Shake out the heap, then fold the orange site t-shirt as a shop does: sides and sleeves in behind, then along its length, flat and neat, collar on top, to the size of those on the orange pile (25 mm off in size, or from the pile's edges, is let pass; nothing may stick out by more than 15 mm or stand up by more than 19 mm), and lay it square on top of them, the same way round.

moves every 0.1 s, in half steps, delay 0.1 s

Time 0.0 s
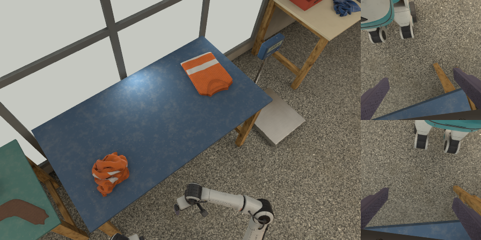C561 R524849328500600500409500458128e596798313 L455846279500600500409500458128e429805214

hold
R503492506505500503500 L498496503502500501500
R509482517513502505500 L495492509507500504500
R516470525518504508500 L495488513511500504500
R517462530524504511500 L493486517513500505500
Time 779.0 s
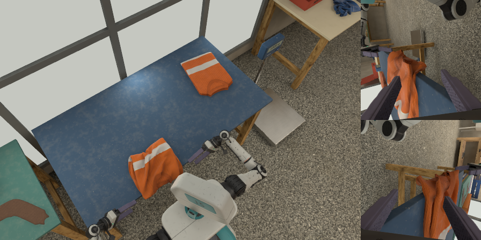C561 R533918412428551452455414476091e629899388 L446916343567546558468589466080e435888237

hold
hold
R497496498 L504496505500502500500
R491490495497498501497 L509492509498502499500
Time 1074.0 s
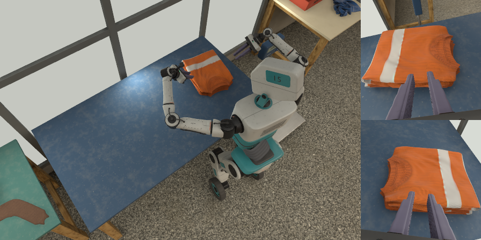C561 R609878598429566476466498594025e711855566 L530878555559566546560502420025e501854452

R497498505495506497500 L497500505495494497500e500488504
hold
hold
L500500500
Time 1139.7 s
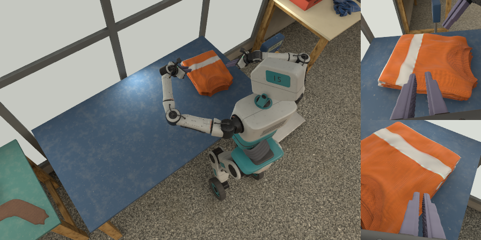C561 R600893594442575532548500588007e715848564 L527876565557560556570500429017e502850455

R510466515501472507500
R509466517502470508500
R509468517502470508500
R508470518501472507503
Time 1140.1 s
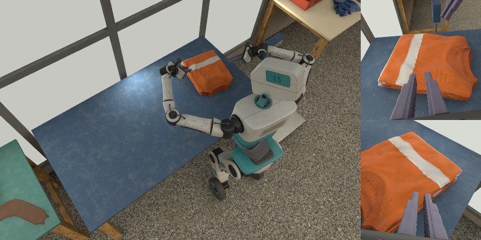C561 R602885597432571519529501596011e719849562 L527876565557560556570500429017e502850455

R506472517501472507500
R505474516502472508504
R503476515502474508500
R503478515502476508505
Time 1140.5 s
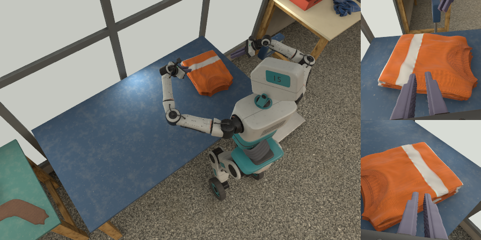C561 R604879601425566505508502600015e718850563 L527876565557560556570500429017e502850455

R503480515501476507500
R501482514501476507500
R501484514502480505500
R501488514502482505500
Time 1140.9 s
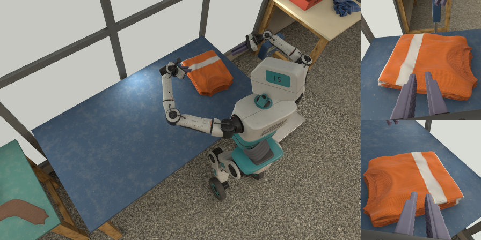C561 R604875605422562491490502599016e713851565 L527876565557560556570500429017e502850455

R500490512502484505500
R499492511501488503503
R499496506502494501500
R499498502500498500500
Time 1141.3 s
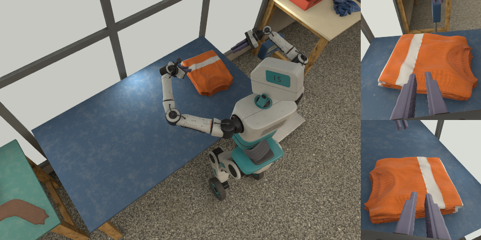C561 R604872607422560483479500598016e708852567 L527876565557560556570500429017e502850455

hold
R500500500500500500500
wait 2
R501502498 L500502500499500502500
R502508497502498497500 L496506503497502505500
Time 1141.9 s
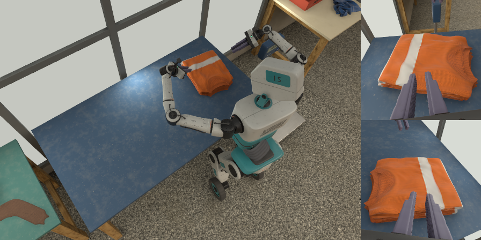C561 R604872607422560483479500598019e708852567 L527876565557560556570500429017e502850455

R505516496503496490500e497490501 L494510506495506509500
R503522495505494487500e492488502 L495516509494508510500
R504524493505494487500e491490504 L494520510493508512500
R507526492504494484500 L492522509491508516500
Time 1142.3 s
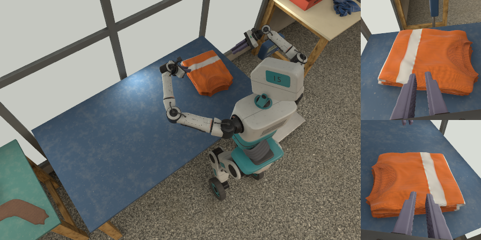C561 R605876606427566482475499597019e707850567 L526879567555566551567502426017e504849461

R507528492505492482500 L491526509488508516503
R507532492506492481500 L491526509490508517500
R507536492509492480500 L490530510490510517500
R508536491509492480500 L490530510489510519500
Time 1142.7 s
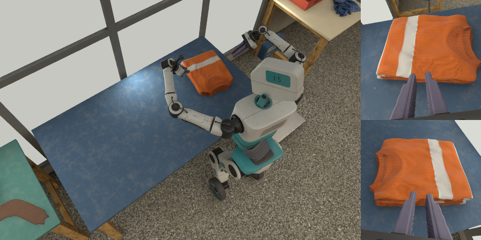C561 R606883604437576481470499595019e703848568 L524884569549576542561504421020e507847469

R506536490507490479500 L492532509489510519500
R505538491507490479500 L492534507489512519500
R507538492507490479500 L490536506487512520500
R507538492508490477500 L492534507488510521500
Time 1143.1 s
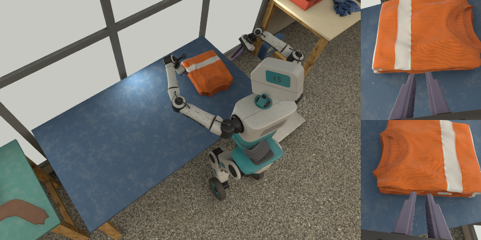C561 R608891602451586482463498593019e698847570 L522892570541586531553505415020e512845478

R507538492508492477500 L492534507488510521500
R504538493507492479500 L491536504489510519500
R504538493505492482500 L495536504491508516500
R501538494505496487500 L497536505493504512500
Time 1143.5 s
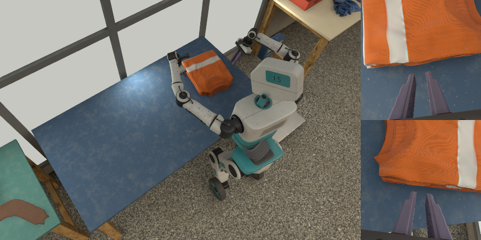C561 R609899601467593484456500590019e693846570 L521899572530593521546505411020e517844485

R498536492505500491500 L499534506495502509500
R497534494504500493500 L503532506497500505500
R497530494503500495500 L506532506497498505500
R497528494503500495500 L506530506499500506500
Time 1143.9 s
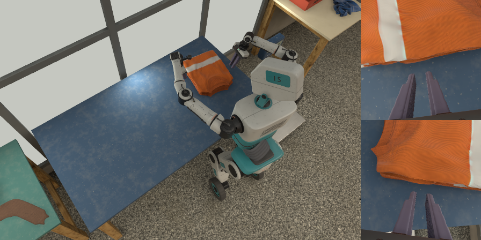C561 R608907599474596487455500589019e691848571 L521907573525595517544505411020e519846488

R495526493503500495500 L506528506500500504500
R494524494503500495500 L506524506498500503500
R497520498502500497500 L505520503
R498512499 L503512502499500502500
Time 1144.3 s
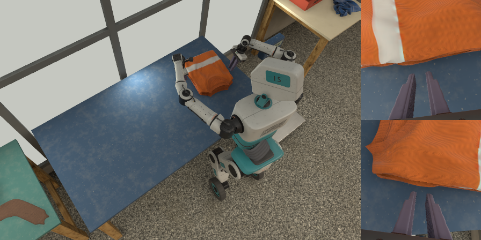C561 R607913598478597489455500589019e689850571 L522913574521596516544505410020e521848489

hold
hold
hold
L502500501
R498500499 L505500503
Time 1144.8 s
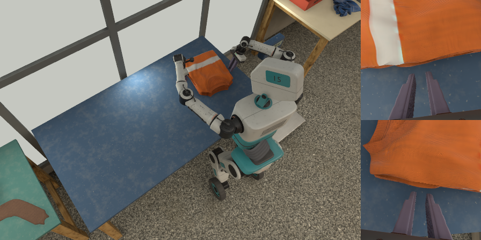C561 R607914598478597489455500589019e689850571 L523914574521597516544505410020e521849489

R497500498 L509500505
R495498497 L508500507
R495498497 L506498506
R494498499 L507498504
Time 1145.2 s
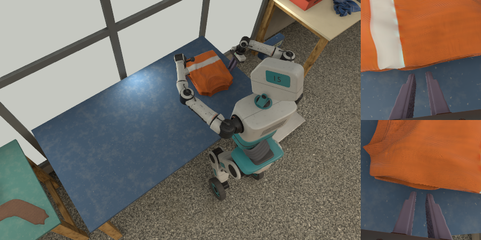C561 R606914597478597489455500589019e688850571 L524914575521597516544505410020e522849491

R495500497501500498500 L507498504
R495500497 L506500506
R495500497 L506500506
R495500497 L507500504
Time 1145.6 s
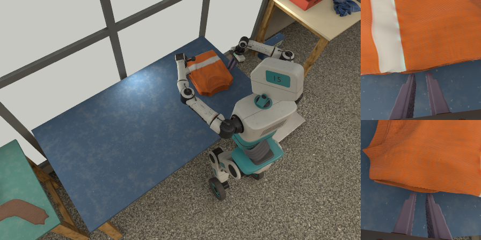C561 R605913597479597490455500589019e687850571 L526913576521597516544505410020e523849492

R495498497 L507500504
R495498497 L507500504500498500500
R495498497500500500497 L507498504
R495500497 L505498503
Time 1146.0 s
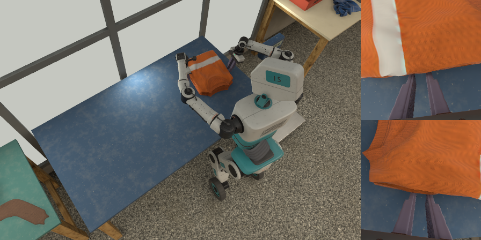C561 R604913596479597490455500590019e686849571 L527913577521597516545505411020e523848492

R495500497 L505498503
R495500497500500500496 L505500503
R495498497 L505500503
R495498497500500500503 L503500502
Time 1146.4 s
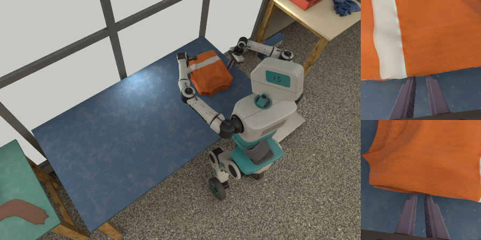C561 R603913595479597490455500589015e685849571 L528913578521597516545505411020e524848493

R495498497 L503498502
R495500497 L505498503
R495498497 L505498503
R495498497 L505498503
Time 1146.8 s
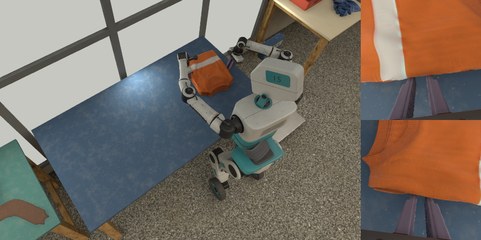C561 R602913595479597490455500590018e685849571 L529913578521597516545505411020e524848493

R495498497
R495500497 L503500502
R495500497 L503500502
hold
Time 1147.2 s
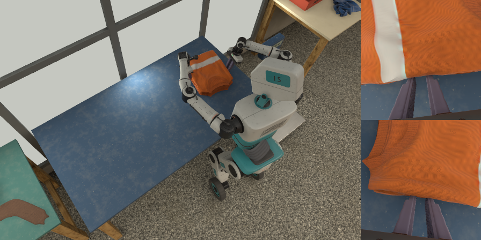C561 R601912594479597490455500590018e684849571 L530913579521597516545505411020e525848493

hold
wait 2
R503500502 L497500498
R507500504 L493500496
R509500505 L491500495
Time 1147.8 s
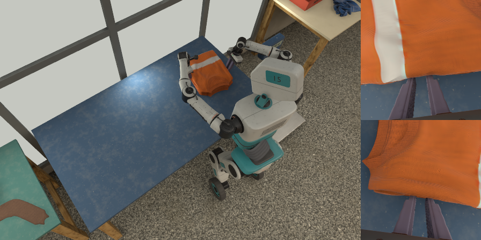C561 R601912595479597490455500590018e684849571 L529913578521597516545505411020e524848493

R509500505 L491500495
R509500505 L491500495
R509500505499500502500 L491500495
R507500504 L491500495500502500500
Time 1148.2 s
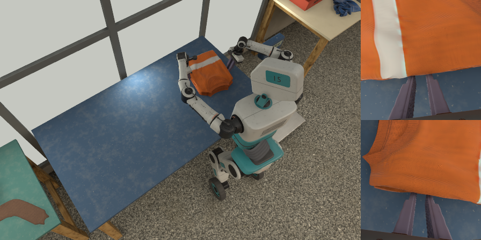C561 R603912596478597489455500590018e686849571 L527912577521597516545505411020e523848492

R507500504 L491500495
R507500504 L490500494
R509500505 L491500495
R509500505 L493500496
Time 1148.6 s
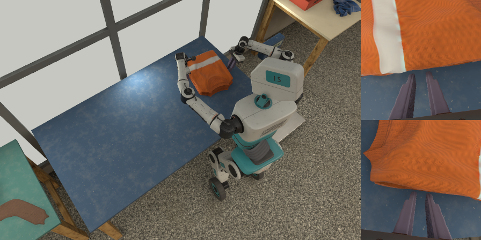C561 R605912596478597489455500589018e687849571 L525912576521597516544505411020e523848491

R509500505 L491500495
R509500505 L491500495
R507498504 L491500495
R505500503 Le494492494
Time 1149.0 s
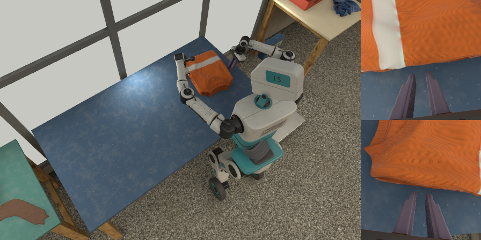C561 R606912597478597489455500590018e688849571 L524912575521597516544505410020e522848491

R502500501
L500500500
hold
R500498500500500500504 L500498500501500498505
R501490503499500502500 L497490498
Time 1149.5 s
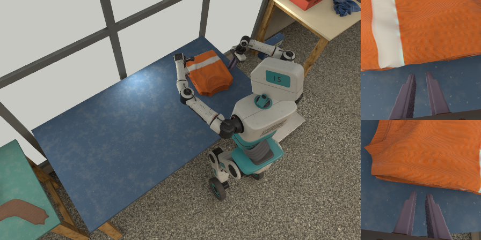C561 R607912598478597489455500589018e689849571 L523913575521597516544505410020e522848490

R503480506497500505510 L494482494502500497510
R507474508497500505500 L493472492503500495500
R507472508497500505508 L493470492503500495506
R507468508496500507500 L491466491503500495500
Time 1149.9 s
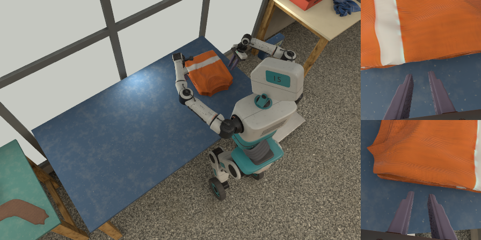C561 R608908599475596488455500589036e690848571 L522908574524596517544505411037e519846488

R509464509495500509510 L492464489504500493510
R507460508494502510500 L495460488506498490500
R505456507495504513514e520486497 L497456489507496488513
R507454508493506517500 L498454487509492484500
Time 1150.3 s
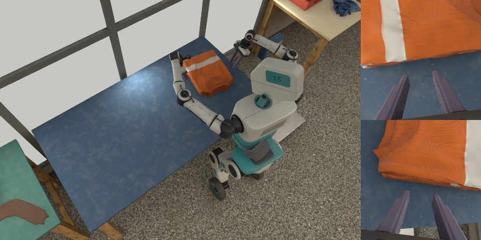C561 R609900601468593484456500590056e694846570 L521900572529593521546506411056e516844483

R505452507493508521514 L501452487511490481514
R504450509493510521500 L501450487512488479500
R504450509493510521513 L502450485512488479514e473494450
R502450508493510521500 L504450481511488481500
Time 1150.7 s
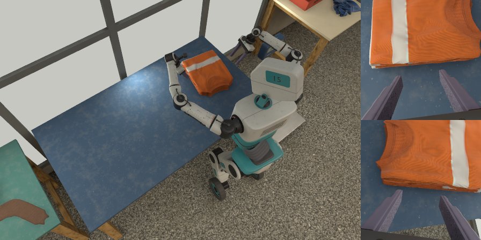C561 R610889603453587482462499593084e701846569 L521889569540586532554506416083e509843474

R503450506493510521513 L505448480511488481512
R503450506491510520500 L505450480511490481500
R503450506491508520511 L505450480511490481512
R503452506494508519500 L506452481511490481500
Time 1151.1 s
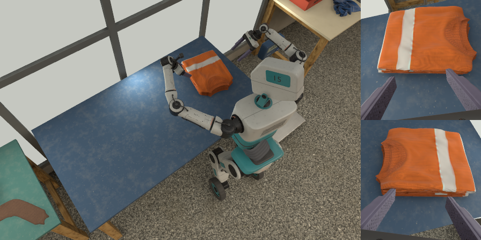C561 R611877604439577481470499595110e706846567 L522878564548577542562504421109e505843463

R503454504494508519510 L508456482510490483509
R503458504493508517500 L508458482509492484500
R503462504494506515507 L508462482508492486507
R501466503495506513500 L506466485507492488500
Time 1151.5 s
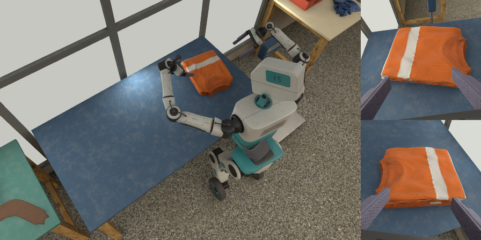C561 R612868605428567482475500597128e711846566 L523868560554567551568502426128e502844454

R501472503496504511500 L507472488506494490500
R501484503 L504482493504498493500
hold
hold
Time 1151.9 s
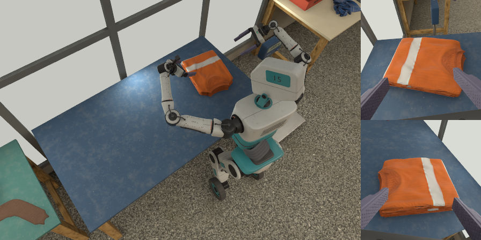C561 R612863606423562482478500597128e712847566 L524863558556561556570500429128e501845450

hold
R491508500500508500491
R479516500499514497479
R475522500500518496500
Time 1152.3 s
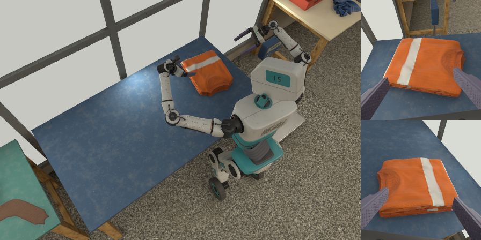C561 R611864606423562485482501598128e713847565 L524863558556561556570500429128e501845451

R472526500500520496467
R471532502500524496500
R470532504498526495484
R469534506498526495500
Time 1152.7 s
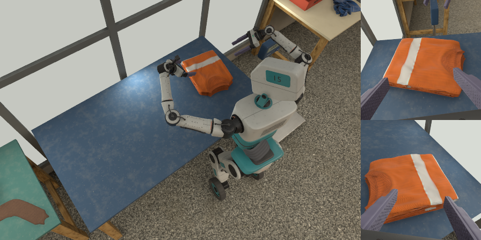C561 R604870606424565498498501600082e714847565 L524863558556561555570500429128e501845451

R468536505500526496484
R470540504500528496500
R472540505499530493483
R472540505499530493500e480486507
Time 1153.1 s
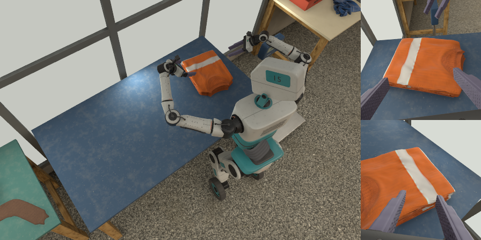C561 R598879607428568513519501598050e712847566 L524863558556561555570500429128e501845451

R474540506498530495484
R478540506500530496500
R479540504500528496493
R481538505498524495500
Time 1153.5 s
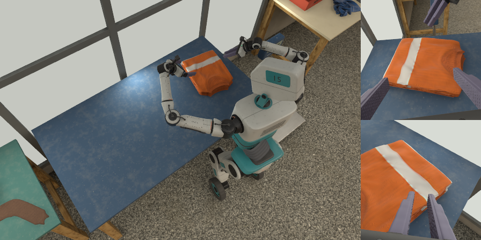C561 R592887608436571528540500592019e706846567 L524863558556561556570500429128e501845451

R483538506497522496494
R485536506499520497500
R489534503499516497496
R491528504497514496500
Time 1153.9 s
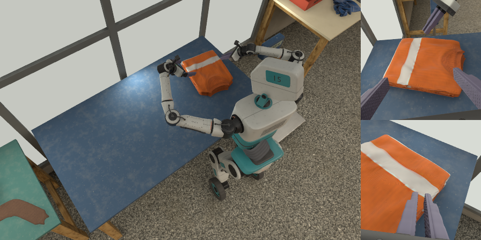C561 R588895610443573537554500584007e700847569 L524863558556561556570500429128e501845451

R494524503498512499500
R496514503500508500500
hold
hold
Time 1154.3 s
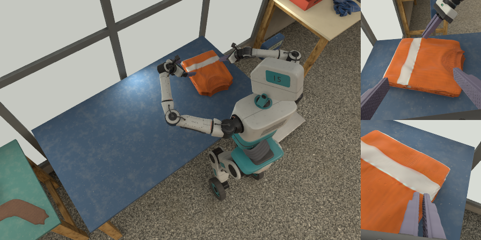C561 R587900610446574541560500580007e697848570 L524863558556561556570500429128e501845451

hold
R500502500
R498506499
R498510499498498499500
R500512500
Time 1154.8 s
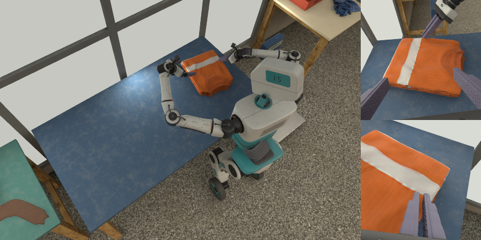C561 R587900610446574540560500580007e697849570 L524863558556561556570500429128e501845451

R498512499
R498512499
R498510499
R500510500
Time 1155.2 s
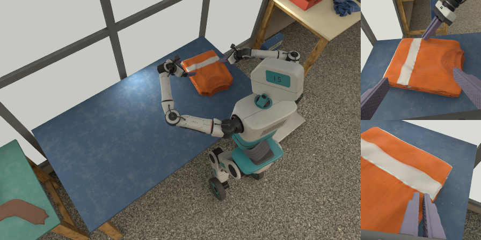C561 R587903610446575540559500580007e697850570 L524863558556561556570500429128e501845451

R498510499
R498512499
R498512499e497496501
R500510500e500496500
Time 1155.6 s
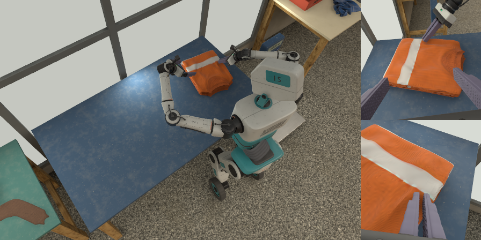C561 R586905610446574540560500580007e696850570 L524863558556561556570500429128e501845451

R498508499
R498512499
R498512499
R500512500
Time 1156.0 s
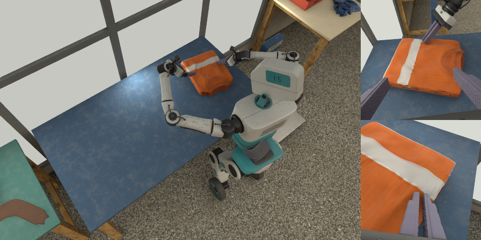C561 R586908610446574540559500580007e696851570 L524863558556561556570500429128e501845451

R500510500
hold
hold
hold
R500498500
